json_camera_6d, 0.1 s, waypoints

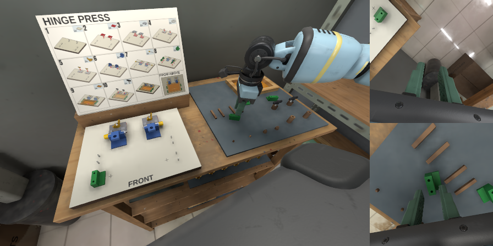R 205 -53 533, 0 67 74, 18 -73 66, 27. L -397 96 156, 0 67 74, -63 57 -52, 25. Base. Head -26 48. Camera 424, 0 -67 -74
{"right": {"position": [0.205, -0.053, 0.533], "rotation": [-0.983, -0.135, 0.125, 0.184, -0.731, 0.657], "gripper": 0.027}, "left": {"position": [-0.397, 0.096, 0.156], "rotation": [0.777, 0.469, -0.420, -0.630, 0.574, -0.523], "gripper": 0.025}, "base": [0.000, 0.000, 0.000], "head": [-0.455, 0.838]}

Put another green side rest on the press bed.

{"right": {"position": [0.204, -0.038, 0.549], "rotation": [-0.983, -0.135, 0.126, 0.184, -0.731, 0.657], "gripper": 0.028}, "left": {"position": [-0.398, 0.096, 0.156], "rotation": [0.777, 0.469, -0.420, -0.630, 0.574, -0.523], "gripper": 0.025}, "base": [0.000, 0.000, 0.001], "head": [-0.452, 0.838]}
